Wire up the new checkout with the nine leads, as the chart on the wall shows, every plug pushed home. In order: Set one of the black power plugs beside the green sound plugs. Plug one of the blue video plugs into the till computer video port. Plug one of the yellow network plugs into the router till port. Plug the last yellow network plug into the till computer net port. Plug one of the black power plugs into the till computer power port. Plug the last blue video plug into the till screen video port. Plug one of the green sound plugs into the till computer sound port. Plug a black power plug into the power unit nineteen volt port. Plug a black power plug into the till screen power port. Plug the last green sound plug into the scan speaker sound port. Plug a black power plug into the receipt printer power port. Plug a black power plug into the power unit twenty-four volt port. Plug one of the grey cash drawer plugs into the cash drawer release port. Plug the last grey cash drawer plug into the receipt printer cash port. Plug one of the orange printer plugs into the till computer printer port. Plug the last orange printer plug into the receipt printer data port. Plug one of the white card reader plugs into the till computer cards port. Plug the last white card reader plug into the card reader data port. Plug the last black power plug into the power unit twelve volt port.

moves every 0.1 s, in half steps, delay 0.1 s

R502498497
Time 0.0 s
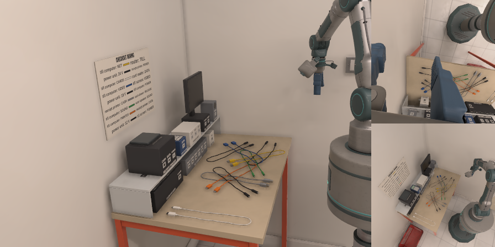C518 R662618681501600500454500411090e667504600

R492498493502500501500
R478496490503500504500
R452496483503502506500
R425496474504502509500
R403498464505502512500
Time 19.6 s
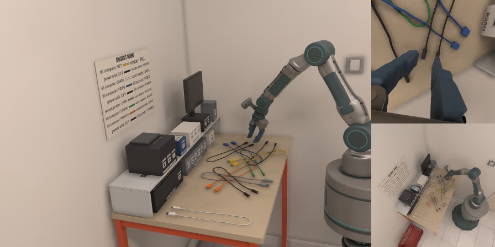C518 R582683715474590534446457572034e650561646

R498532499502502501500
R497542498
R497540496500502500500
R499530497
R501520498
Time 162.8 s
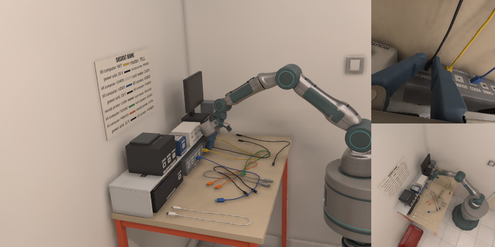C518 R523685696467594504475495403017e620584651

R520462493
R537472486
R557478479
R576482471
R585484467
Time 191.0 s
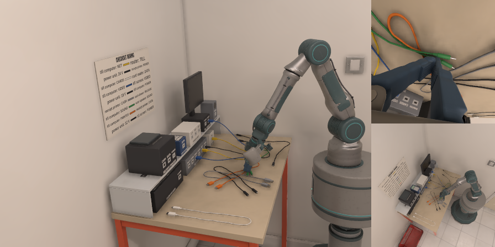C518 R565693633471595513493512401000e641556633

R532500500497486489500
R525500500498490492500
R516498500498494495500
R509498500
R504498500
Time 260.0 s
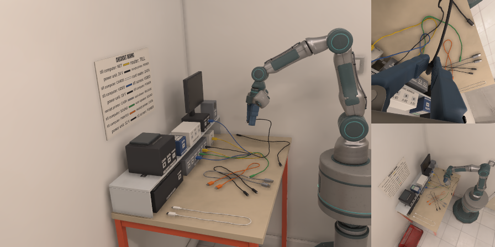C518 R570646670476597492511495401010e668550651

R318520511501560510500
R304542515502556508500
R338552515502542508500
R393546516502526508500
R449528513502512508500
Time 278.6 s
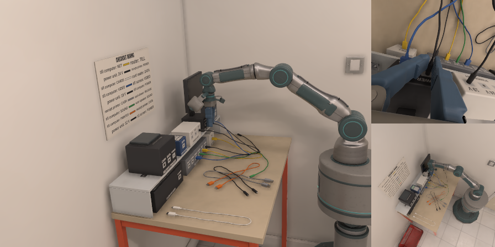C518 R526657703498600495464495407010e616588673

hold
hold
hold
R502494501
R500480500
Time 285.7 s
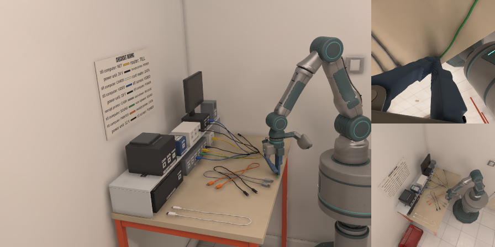C518 R596694622500600501596500526000e653555635

R502486501500500500540
R504480497500506500500
R506478494500514500500
R510484487499528497500
R511492481500542496500
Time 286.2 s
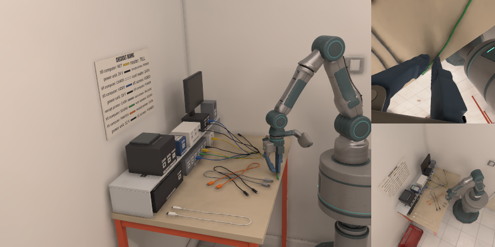C518 R597691620501600500599499516040e656554635

R513496477501550494500
R514496476500550496500
R512496482497538496500
R509496489497522496500
R505496496498510499500
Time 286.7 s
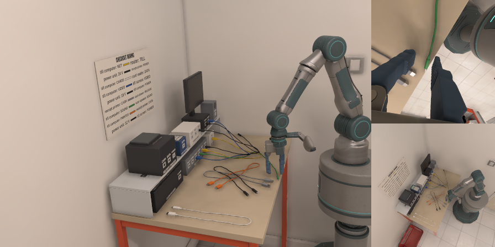C518 R599690615505600499598495480040e656554633

hold
R503498502500500500500
hold
hold
R503506495500510500486
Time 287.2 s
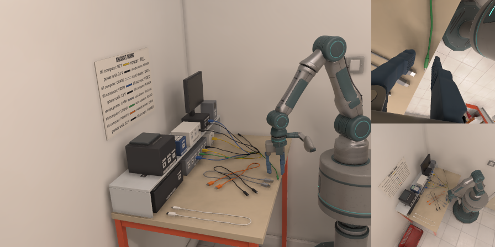C518 R599690615506600499597494478040e656554633

R503514490500522500500
R503522490500522500500
R501524494499516502500
R501518498499508502500
R500510500
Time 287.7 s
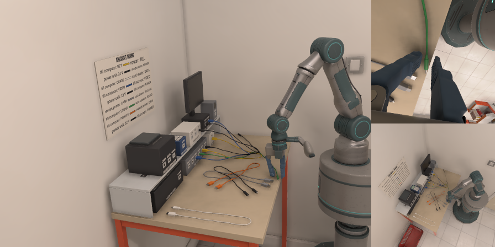C518 R599696613505600498593495464026e652556632

R496504503
R496504503
hold
hold
R500504500500500500494
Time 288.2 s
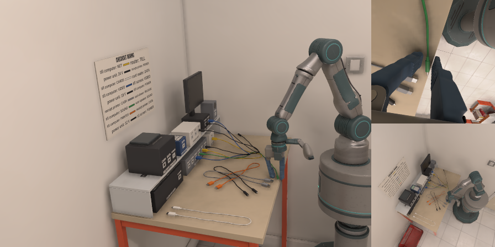C518 R599696613505600498593495464024e651557631

R499504497500500500487
R499506497
R501504498
R502502501498500499494
R502500501500500500495
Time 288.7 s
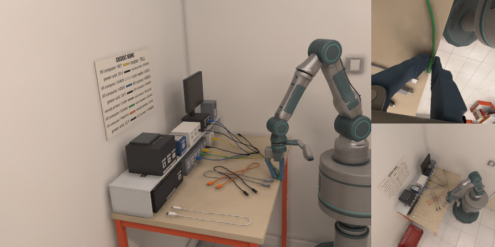C518 R598697613505600498593495464009e650557631

hold
R502500501500500500500
hold
hold
R502492501
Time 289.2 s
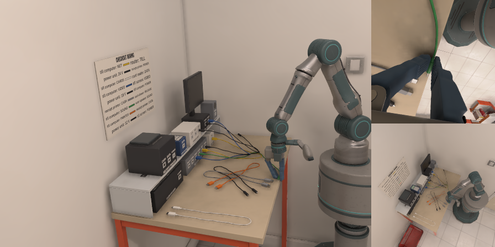C518 R598697613505600498593495464008e650557631

R502478501
R502448501
R503424502
R503430502
R502450501
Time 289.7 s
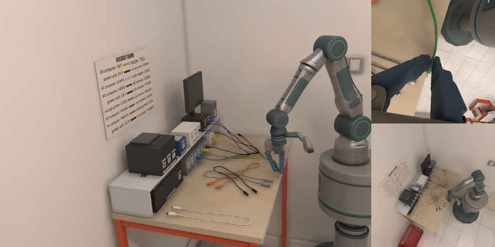C518 R599684613505600498593495464008e659553634

R500476500
R502490501
hold
hold
B504500500
B513501500
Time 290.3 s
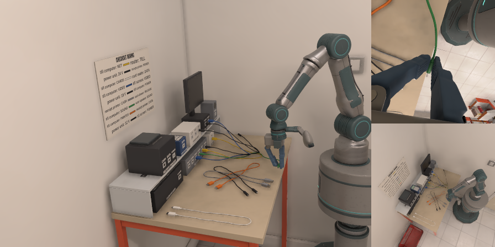C518 R598682613505600498593495464008e661552635

B521502500
B521503500
hold
hold
hold
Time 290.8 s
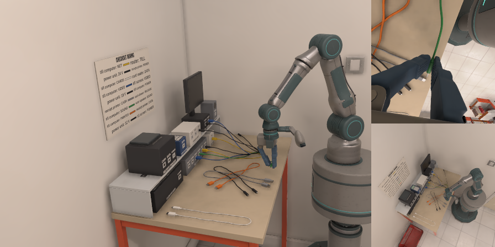C518 R591682616505600498593494464008e654552637

hold
hold
hold
hold
R499492513500504500500
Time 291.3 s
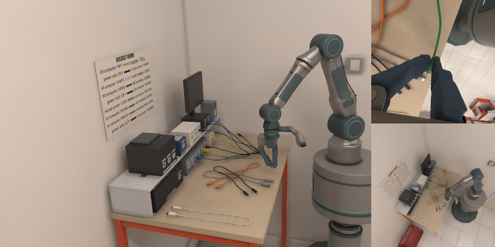C518 R591682616505600498593495464008e654552637

R492484530500510500500
R484470558500520500500
R478460581500530500500
R472452599500536500500
R470448607502538501500
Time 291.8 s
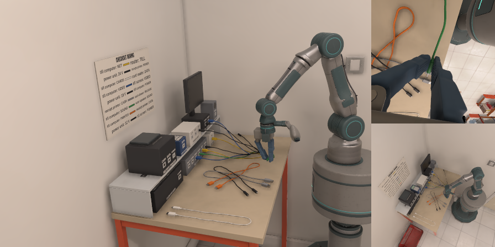C518 R587676629505600497586494449008e657551643

R469446609502540501500
R468446611502540501500
R468448611502540501500
R468448611503540499500
R468446611503540499500
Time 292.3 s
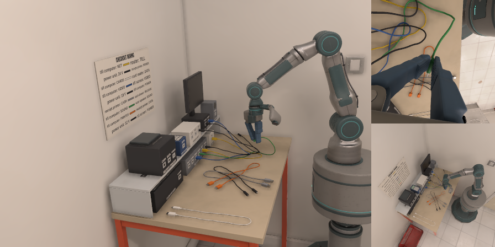C518 R579662657503600495562494422008e658551651

R468446611503540499500
R468448611503540499500
R468452611502540501500
R465460613502540501500
R466470614502540501500
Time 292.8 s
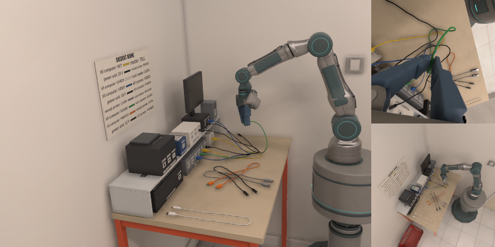C518 R569649689502600494527494404008e652553660

R464482618503540499500
R464492618503542499500
R463498619503542499500
R463502621502542501500
R461514625503544502500
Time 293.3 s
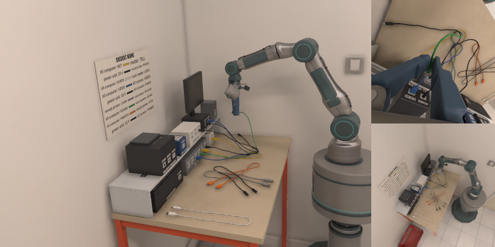C518 R561646717501600494493494400008e639563675

R459528624503542502500
R462540602502534501500
R466542573502522501500
R480532537502510501500
R489518512503504502500
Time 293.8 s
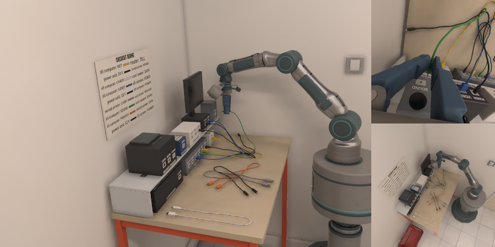C518 R551656744499600494464494407008e627577691

R496506500
hold
hold
hold
hold
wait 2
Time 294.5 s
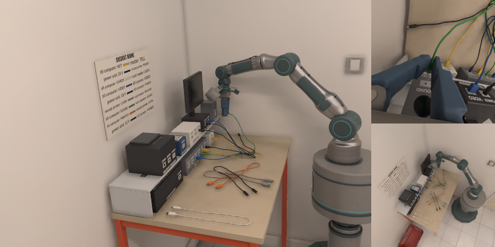C518 R550657744498600495463495407008e627578690

R500498496
hold
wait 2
R496496500
R490496501
R485496503
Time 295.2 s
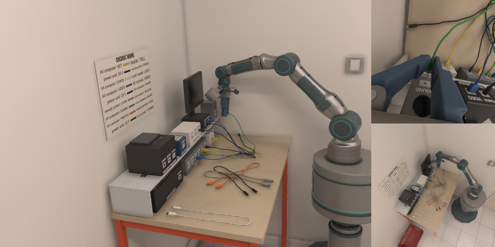C518 R550657744498600496463495407008e626578691

R482498504
R482498504
R487502502
R493502501
hold
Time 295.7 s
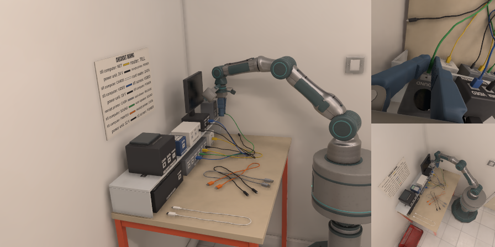C518 R545657745498600495463495407008e623583692

R498500499
R497498501
R496498500
R496498500500498500500
hold
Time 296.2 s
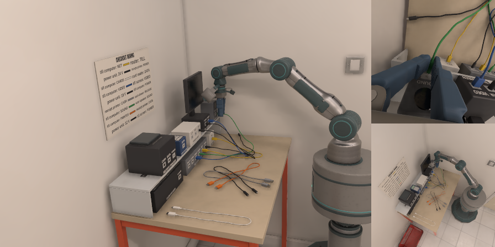C518 R544657746498600495463495407008e622584693

hold
R499498497500500500500
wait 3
R497498498
R491498500
R487498502
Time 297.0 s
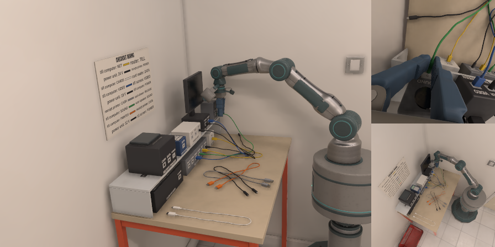C518 R543657746498600495463495407008e621585693

R485498503
R484498505
R484498505
R486498504
hold
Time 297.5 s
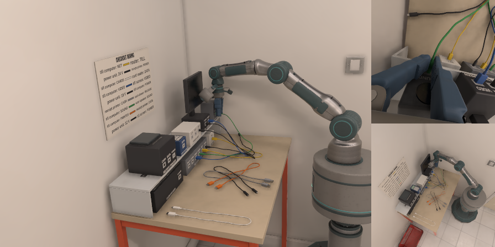C518 R542657747499600495463495407008e618589695

hold
R493498501
R496498500
R498498499
hold
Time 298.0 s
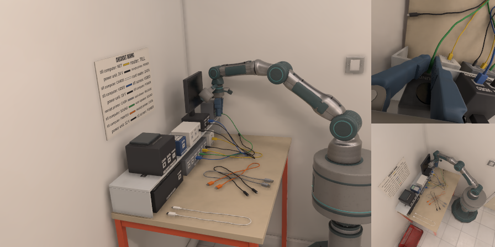C518 R542657747499600495463495407008e619588695

hold
R501498498
R504498497
hold
hold
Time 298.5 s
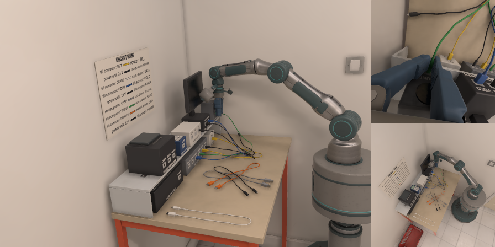C518 R542657747499600495464495407008e620587694

hold
R505496496500500500508
hold
hold
hold
R501498498
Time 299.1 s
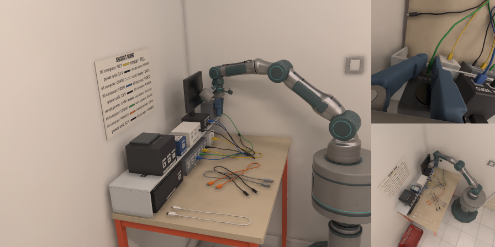C518 R542657747499600495464495407016e620586694

hold
R499490497
R499472497
R499456497
R504450497
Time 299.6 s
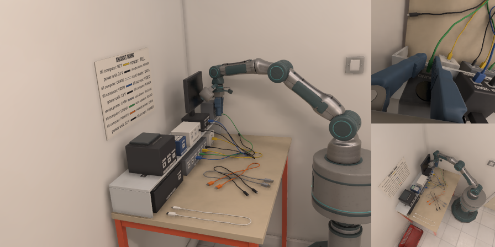C518 R541653747498600495464495407016e620587694

R521458491
R546472482
R559482476
R551486478
R531492485
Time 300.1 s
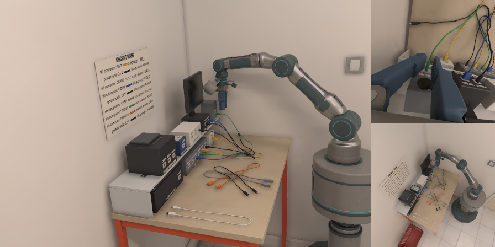C518 R550646743498600495464495407016e629575689

R516496493
hold
hold
R501498498
B500503500
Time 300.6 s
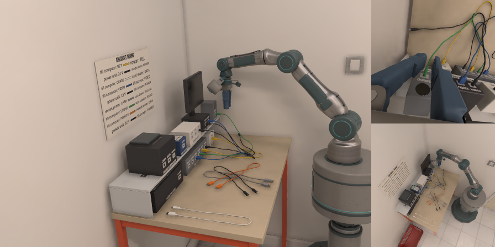C518 R553646742498600495464495407016e630574688

B499512500
B497524500
B496537500
B495548499
B494557499
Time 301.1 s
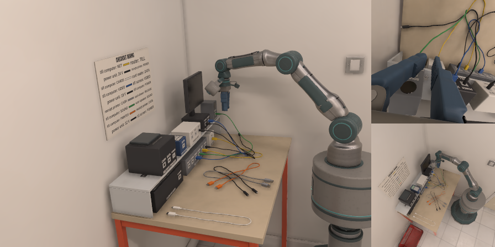C518 R548646729498600495464495407016e625574675

B494562499
B494565500
B493566500
B493563500
B494558500
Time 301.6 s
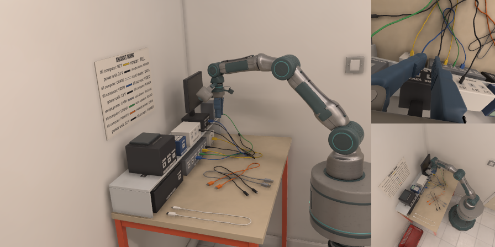C518 R536646698499600495463495407016e613574644

B495549500
B496539499
B497527499
B499514500
hold
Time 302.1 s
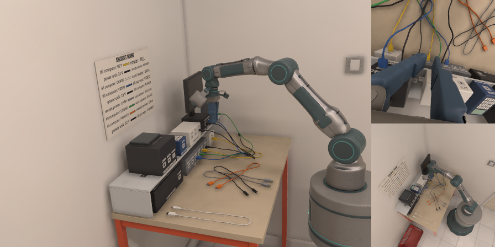C518 R529646681499600496463495407016e606574627

hold
hold
hold
hold
hold
R509498480497488501518
